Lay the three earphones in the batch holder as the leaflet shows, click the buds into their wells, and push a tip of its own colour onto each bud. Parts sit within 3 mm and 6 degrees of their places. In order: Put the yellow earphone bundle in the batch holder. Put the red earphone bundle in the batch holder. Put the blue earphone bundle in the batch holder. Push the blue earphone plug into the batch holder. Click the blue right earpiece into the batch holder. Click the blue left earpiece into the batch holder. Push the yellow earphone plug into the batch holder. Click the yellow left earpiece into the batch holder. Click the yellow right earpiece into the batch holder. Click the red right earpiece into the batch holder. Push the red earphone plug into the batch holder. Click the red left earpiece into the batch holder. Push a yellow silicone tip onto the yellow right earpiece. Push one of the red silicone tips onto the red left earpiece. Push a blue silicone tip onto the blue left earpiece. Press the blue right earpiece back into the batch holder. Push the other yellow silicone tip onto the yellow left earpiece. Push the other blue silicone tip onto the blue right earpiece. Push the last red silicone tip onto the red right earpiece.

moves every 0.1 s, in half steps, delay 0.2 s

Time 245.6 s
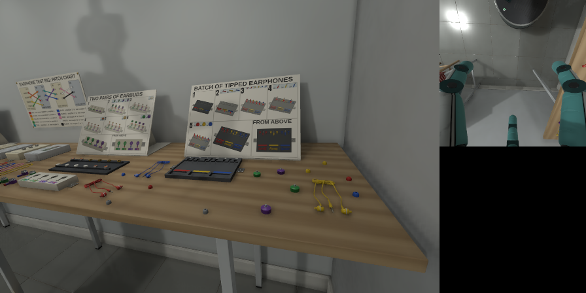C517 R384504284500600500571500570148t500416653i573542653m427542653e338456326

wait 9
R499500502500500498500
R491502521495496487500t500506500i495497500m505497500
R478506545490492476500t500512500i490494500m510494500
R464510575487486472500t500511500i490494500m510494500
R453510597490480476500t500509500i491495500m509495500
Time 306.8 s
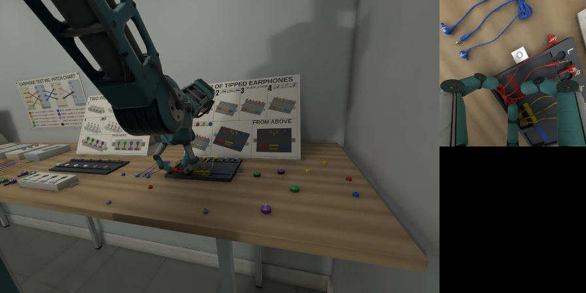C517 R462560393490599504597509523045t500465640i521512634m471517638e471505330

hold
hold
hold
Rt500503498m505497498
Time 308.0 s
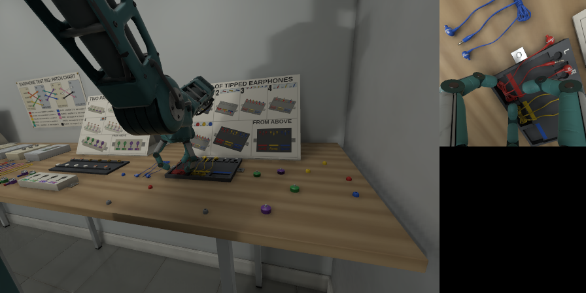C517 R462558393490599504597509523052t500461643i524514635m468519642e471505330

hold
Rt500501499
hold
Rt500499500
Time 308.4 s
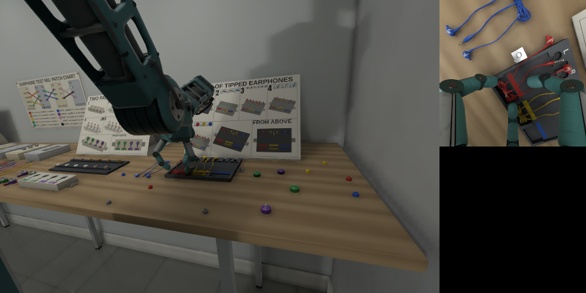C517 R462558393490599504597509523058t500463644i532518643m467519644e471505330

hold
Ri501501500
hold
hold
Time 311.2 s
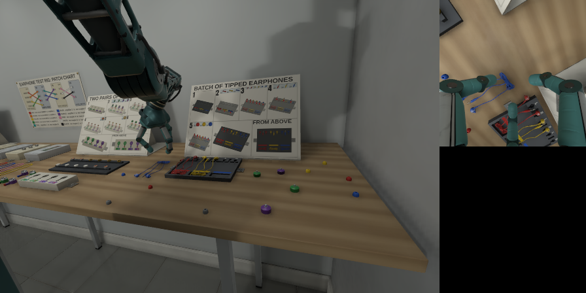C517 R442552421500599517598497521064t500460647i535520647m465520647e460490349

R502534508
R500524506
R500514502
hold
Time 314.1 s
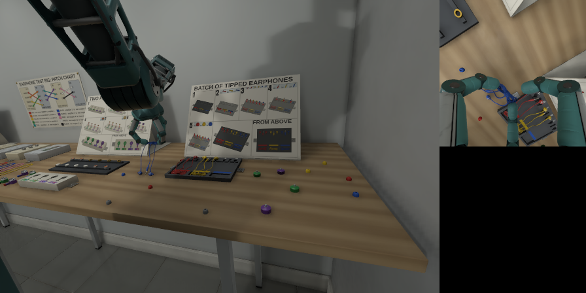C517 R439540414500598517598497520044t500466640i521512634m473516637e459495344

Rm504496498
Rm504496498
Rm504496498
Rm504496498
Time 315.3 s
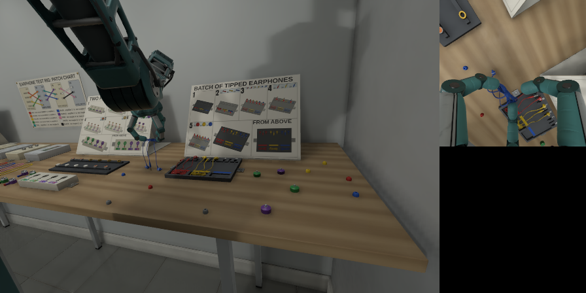C517 R439538414500598518598496520043t500466639i521512634m473516637e458496343

R542480479546458480500m504496498
R544496480546452470500m504496498
R543502483542452464500m504496498
R539504484539454459500m504496498
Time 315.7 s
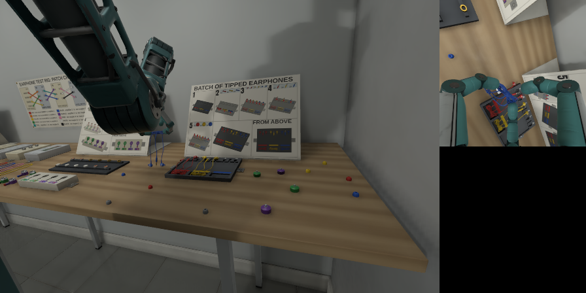C517 R448531411502585552587473541043t500466639i521512634m473516637e461506329

R540502486534454454500m504496498
R538502486528454449500m504496498
R538502486523456446500m504496498
R538502486517456444500m504496498
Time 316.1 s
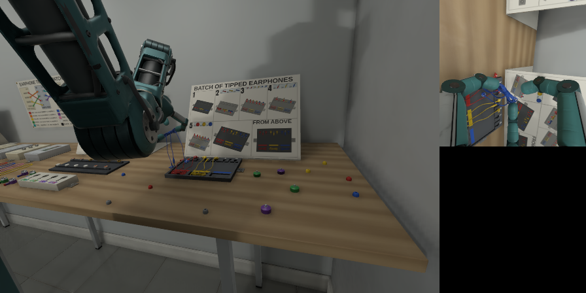C517 R455531409505570571561441553043t500466639i521512634m473516637e461511320

R538500488510458442500m504496498
R538500488503458441500m504496498
R536502487499458440500m504496498
R536500489493460440500m504496498
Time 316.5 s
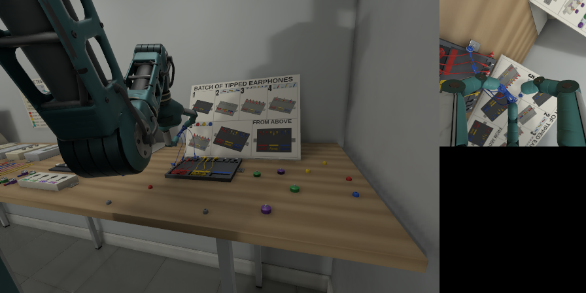C517 R463531406507559580514420558043t500466639i521512634m473516637e461514313

R536500489485460440500m504496498
R537498491479460441500m504496498
R535498491473458445500m504496498
R535498491470458448500m504496498
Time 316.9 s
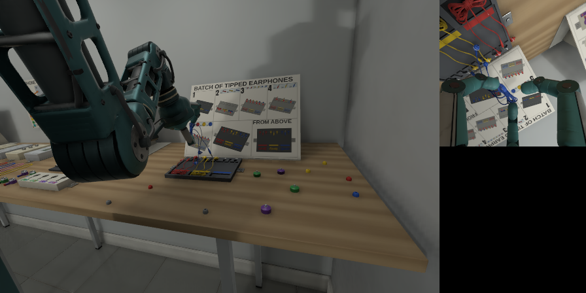C517 R472531403509563577456433560043t500466639i521512634m473516637e460515312

R535498491465458451500m504496498
R533498492461456454500m504496498
R533498492460454457500m504496498
R535500491459454461500m504496498
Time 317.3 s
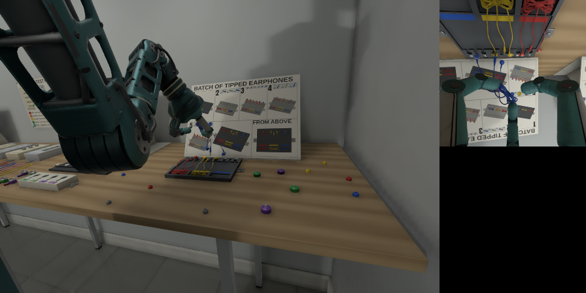C517 R479531401511575565424464554043t500466639i521512634m473516637e460513315

R537498491458452463500m504496498
R539498490457450468500m504496498
R541500490458448472500m504496498
R543500489461448475500m504496498
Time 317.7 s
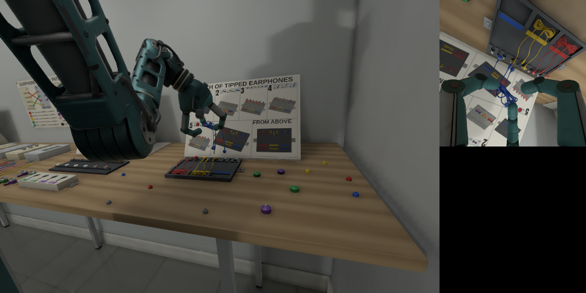C517 R486531399514589544404501529043t500466639i521512634m473516637e461511320

R545500489466452480500m504496498
R540506488474464486500m504496498
R532512490483476492500m504496498
R517512494491488496500m504496498
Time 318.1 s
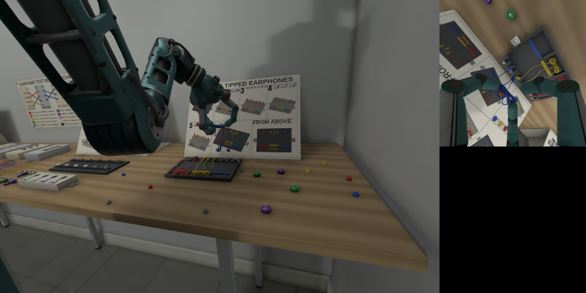C517 R495531396517596524402519491043t500466639i521512634m473516637e463510322

R506506499498496499500m504496498
Rm504496498
Rm504496498
Rm504496498
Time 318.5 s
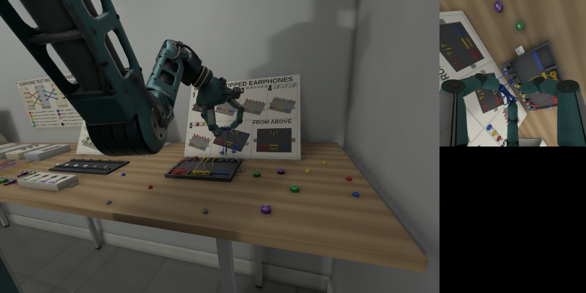C517 R499533395517596520404521482043t500466639i521512634m473516637e465510322

Rm504496498
Rm504496498
Rm504496498
Rm504496498
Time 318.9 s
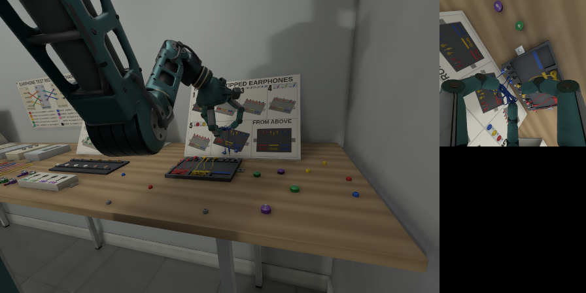C517 R499533395517596520404521482043t500466639i521512634m473516637e465511322

Rm504496498
Rm504496498
Rm504496498
Rm504496498
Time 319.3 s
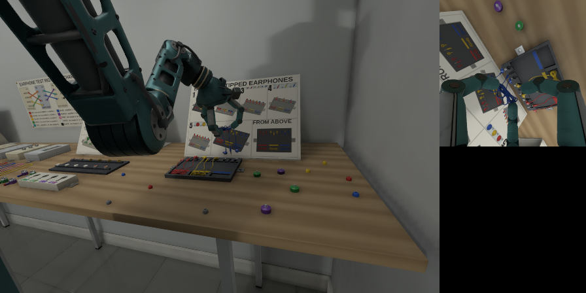C517 R498533395517596520404521482043t500466639i521512634m473516637e465511322

Rm504496498
Rm504496498
Rm504496498
Rm504496498
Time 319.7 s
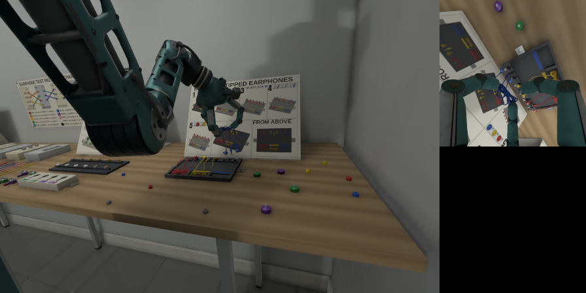C517 R498533395517596520404521482043t500466639i521512634m473516637e465511322

Rm504496498
Rm504496498
Rm504496498
Rm504496498
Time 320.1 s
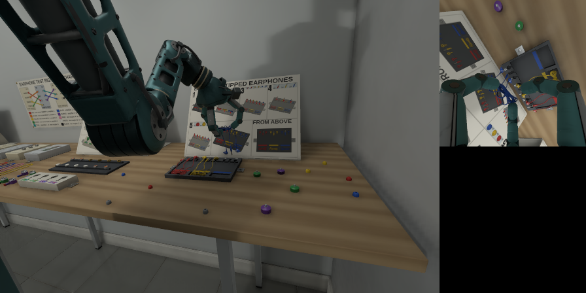C517 R498533395517596520404521482043t500466639i521512634m473516637e465511322

Rm504496498
R500502500500498500500m504496498
R496508501m504496498
R492512502500496500500m504496498
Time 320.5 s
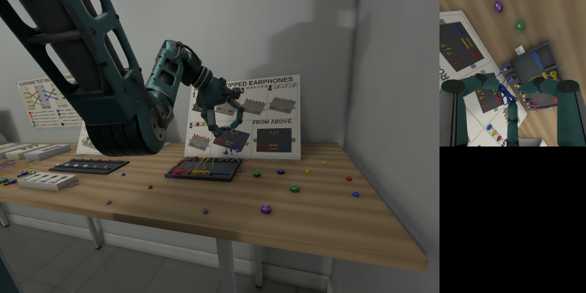C517 R498533395517596520404521482043t500466639i521512634m473516637e465511322

R491514504500496498500m504496498
R493514504500496498500m504495498
Rm504495498
R498504500m504495498
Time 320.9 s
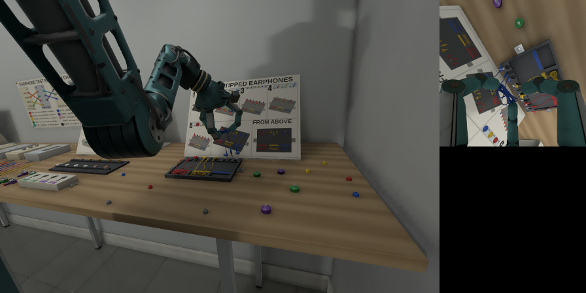C517 R497536396518596520405522479043t500466639i521512634m473516637e464511320

R500508500m504495498
R500516500m504495498
R500520498m504495498
R499520496498500500500m504495498
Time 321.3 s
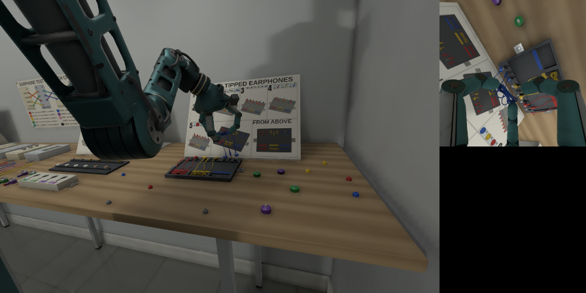C517 R497538396518596520405522479043t500466639i521512634m473516638e464511320

R499518494496500501500m504495498
R499516488494500501500m504495498
R501514481495500503500m504495498
R501514473493500504500m504495498
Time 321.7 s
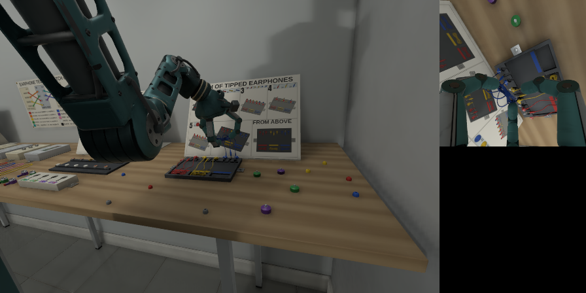C517 R496542395517597519405521478043t500466639i521512634m473516638e464512319

R499514465490500502500t500504499m504495498
R496516462488500503500m504495498
R492522463488500503500m504495498
R489528466489502505500m504495498
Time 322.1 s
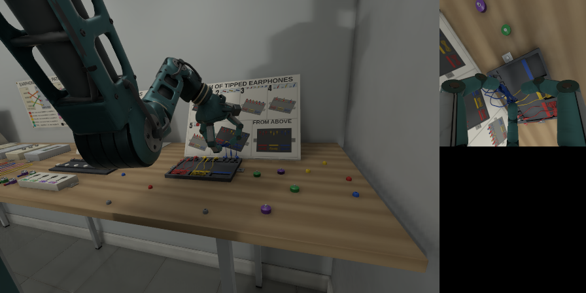C517 R496545388515598512404517477043t500466640i521512634m473516638e464513315

R489534466488502503500m504495498
R489534466490500502500m504495498
R488536468490500502500m504496498
R489534472491500504500m504496498
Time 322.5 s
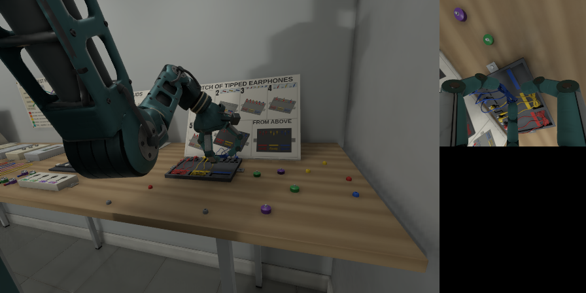C517 R494551381513599505404514477043t500466640i521512634m473516638e464515312

R492530477493500504500m504496498
R496526485494500501500m504496498
R498520492494500501500m504496498
R499512496m504496498
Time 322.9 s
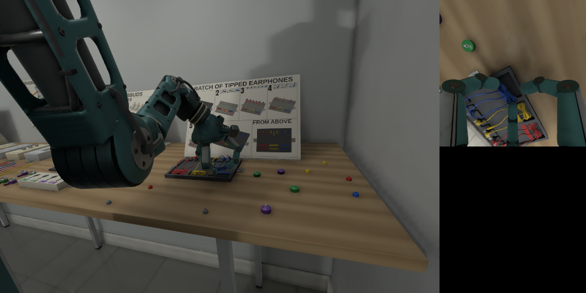C517 R492558375510599499403510476043t500466640i521512634m473516638e463516308

R500506500m504495498
Rm504495498
Rm503496498
Rt500503499i501501501m503497499
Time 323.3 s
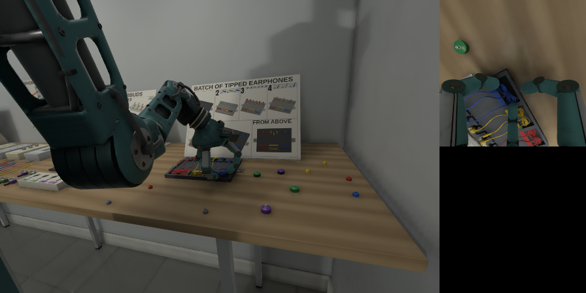C517 R492560375510599497403509476043t500466640i521512634m473516637e463516308

Ri502501501m502497499
Rt500502499m502498499
Rm502498499
Rm502498499
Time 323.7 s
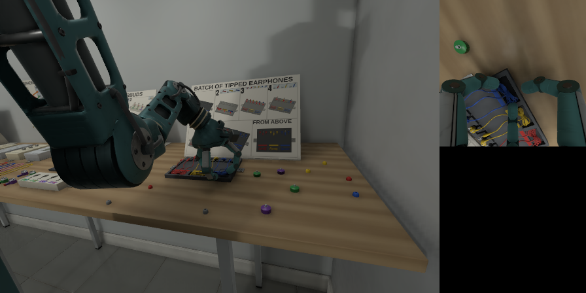C517 R492560375510599497403509476044t500466640i522513635m473516637e463516308

Rt500503497m502498499
Rt500501500m501499500
R500498500t500500501m499500500
R500496500t500499501i501501500
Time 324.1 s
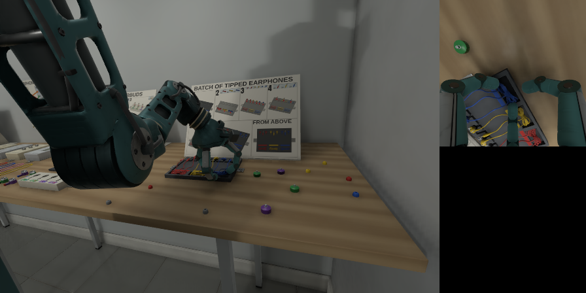C517 R492560375510599497403509476045t500465639i522513635m473516637e463516308

R500494500t500498503i502501500m498501500
R500492500t500496504i503502500m498501501
R500490500t500496505i505503502m495503505
R500492500i508505508m495503506
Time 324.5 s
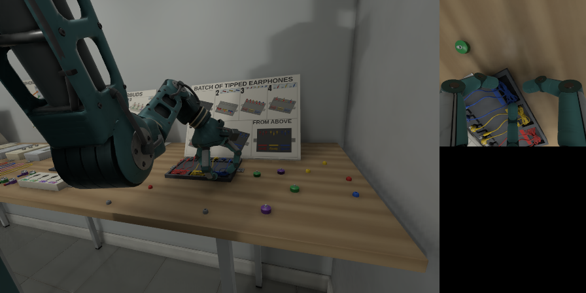C517 R492559375510599497403509476049t500463643i524514635m471517638e463516308

Rt500502499m497502505
R500498500
hold
R500498500500502500500t500502498i499499498m502499498
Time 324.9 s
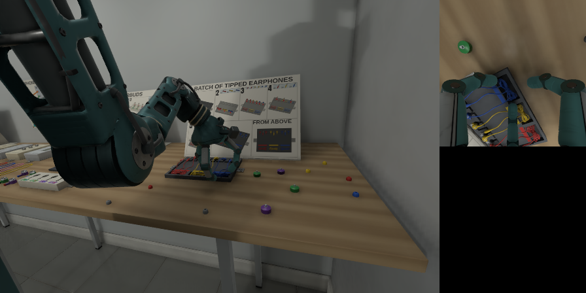C517 R492558375510599497403509476059t500462645i532518643m467519644e463516308

R503490503510514499500t500509493i494497493m506496492
R504474509525532500500t500511494i490494494m511494493
R505472513538552503500t500508495i490494496m510494495
R507480513543568507500i492495499m508495499
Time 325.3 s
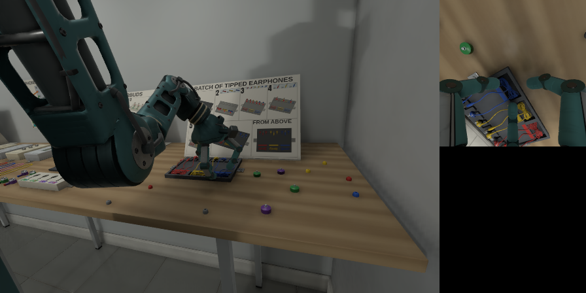C517 R492556376510599501402510483048t500469639i528516639m471517639e463516308

R507488511544574511500t500502499
R507490511545576515500t500502500i495497500m505497500
R505492511547574521500t500503501i496498500m505497500
R504492509548572525500t500506501
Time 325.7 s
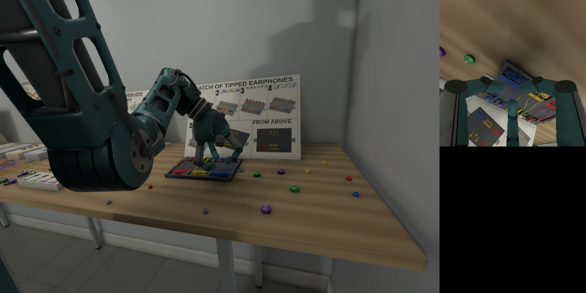C517 R494552379512596527405502533030t500475636i519511637m480511637e463516306

R504492509546570527500t500505500
R504492509545570532500t500502499
R506492509542570535500t500501498i496498498m503498498
R505492511541570539500t500499500i499500500m500500499
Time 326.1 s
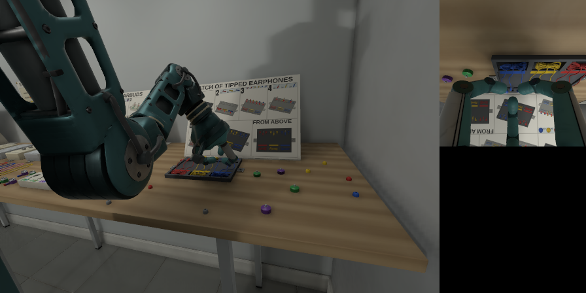C517 R494550382516584551436469570021t500480637i516509637m485509637e464517303

R505492511538568542500t500502499i497498498m502499498
R505492511534568545500t500502501i501501501m498501501
R505492513529568548500
R505494513526568551500
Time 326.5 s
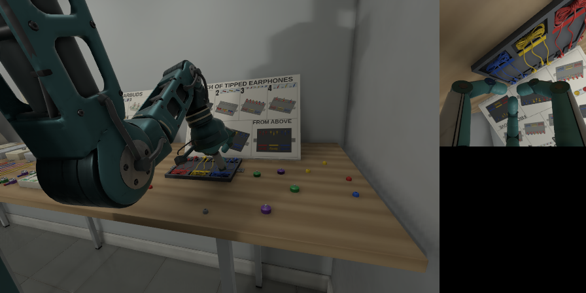C517 R496548384523573564488436576017t500481636i514508636m486508635e465517301

R508496514520568555500
R508496516514568556500
R506498517506568556500
R506502515498568556500
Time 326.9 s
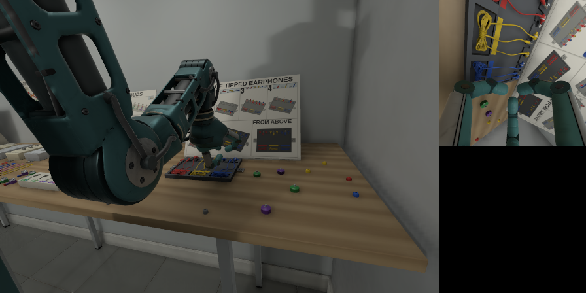C517 R497547388529572563554434551019t500482637i515509637m484509637e468517303

R506502517492568556500
R508502516487570555500
R508504516482572552500
R508504516479572549500
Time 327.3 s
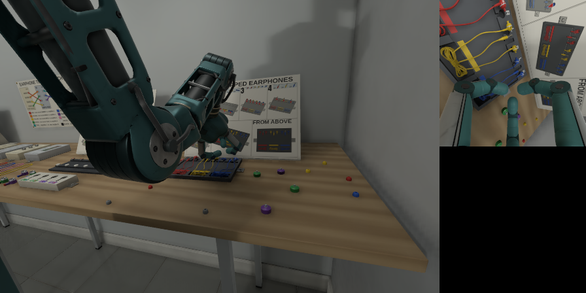C517 R498547390526584548590461521019t500483637i515509637m484509637e472515309

R507504519476574543500
R509506518473576540500
R509506518474574534500
R509506518476572529500
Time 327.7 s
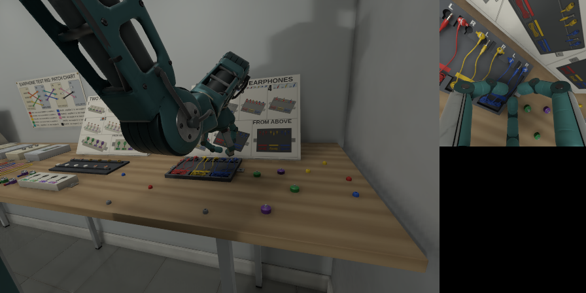C517 R499549393514597522596492473019t500483637i515509637m484509637e478510318

R506506517482562519500
R506506515486548512500
R502504510491530506500
hold
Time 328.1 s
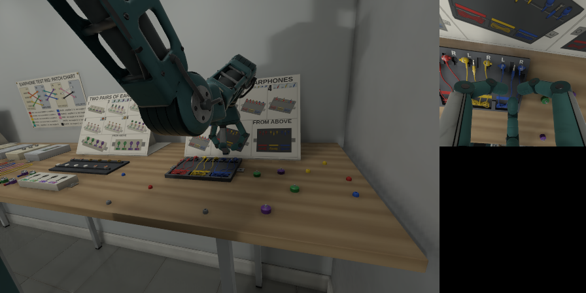C517 R501551397501600501571500429019t500483637i515509637m484509637e483505326

hold
hold
hold
R501510506502528500500m501500500
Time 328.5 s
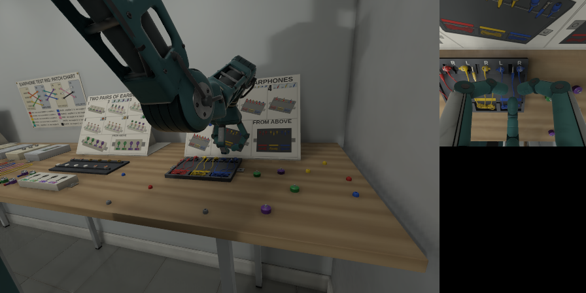C517 R501551397500600500567500425019t500483637i515509637m484509637e483504327

R501522510500556500500
R501528512500568500500
R501526510500566500500
R500526508502550500500
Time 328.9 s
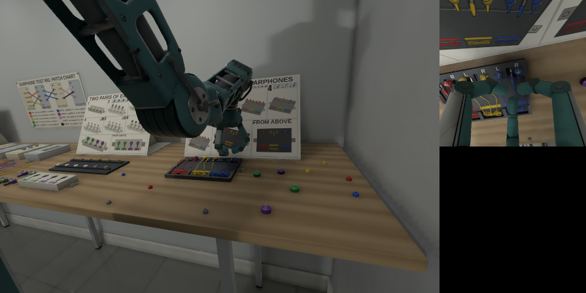C517 R501554399499600500540500408018t500482637i515509637m485509637e480507324

R499528504502530500500
R500524502501512498500
R500518500500504498500
R500510498
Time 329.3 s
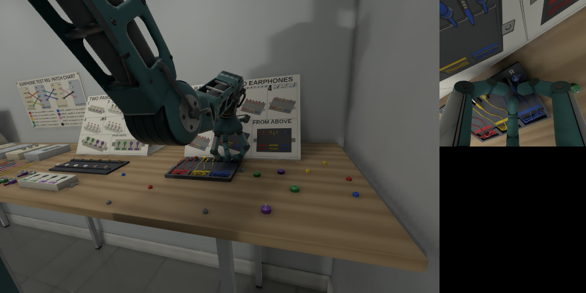C517 R501559400499600500516501401018t500482637i515509637m485509637e478508323

hold
R500502500
R500502500
hold
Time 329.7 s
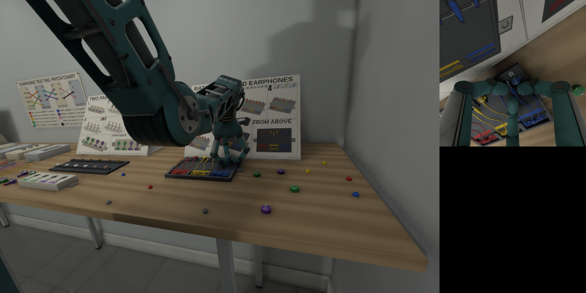C517 R501561400500600500515500401018t500483636i515509637m485509637e477508323

hold
hold
Rt500505500i496497500m504497500
hold
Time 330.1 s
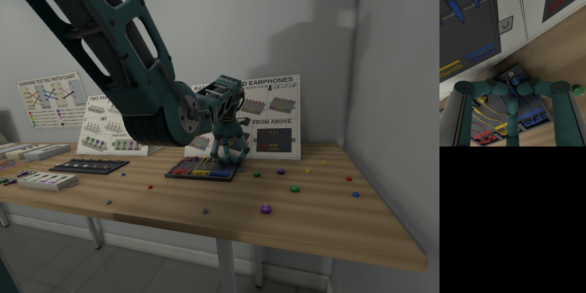C517 R501561400500600500516500401018t500483636i515509637m485509637e477508323

Ri496497500m505497500
Rt500504500i496497500m505497500
Rt500504500i496498500m505497500
Rt500499500i499500500m501500499
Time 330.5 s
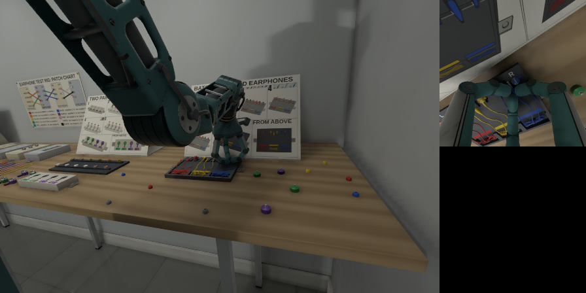C517 R501561400500600500516500401008t500488636i511506636m489506637e477508322

Rt500502499i496498498m504498497
Rt500504498i494496496m506497496
Rt500504498
hold
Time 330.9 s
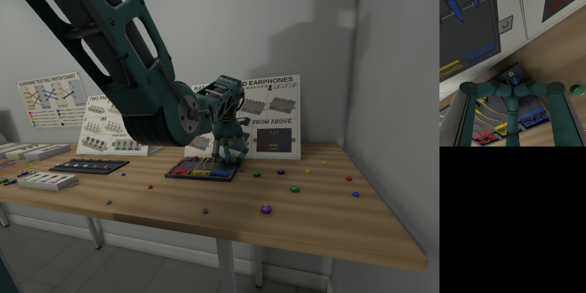C517 R501561400500600500516500401005t500489636i510506637m491505637e477508323

hold
R500498500t500502498i495497497m504498497
R500492500t500499499i498499498m500500498
R500484500t500496500i502501499m496502499
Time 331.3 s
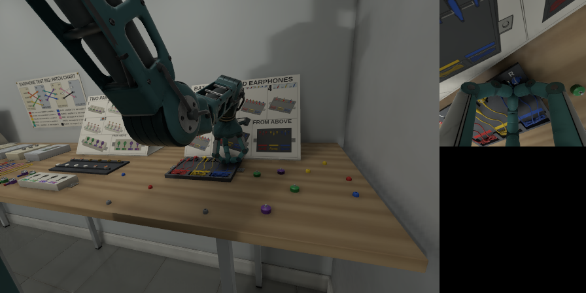C517 R501561400500600500516500401004t500490636i510506637m492505637e477508322

R500480500t500495501i503502500m495503500
R500486500t500495501i503502500m495503500
Rm497502501
Rt500499500
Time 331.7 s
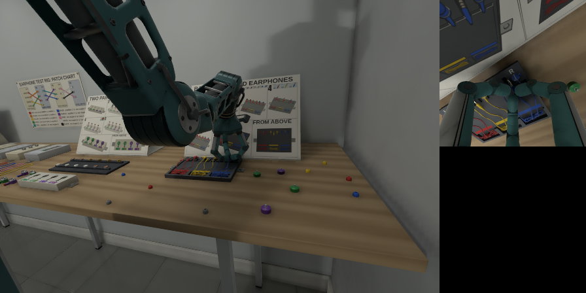C517 R501558400500600500516500401012t500485637i513507636m488507636e477508323

hold
R500498500500496500500t500498500i502501500m498501500
R501486496500476500500
R500474492500456500500
R500472492500442500500
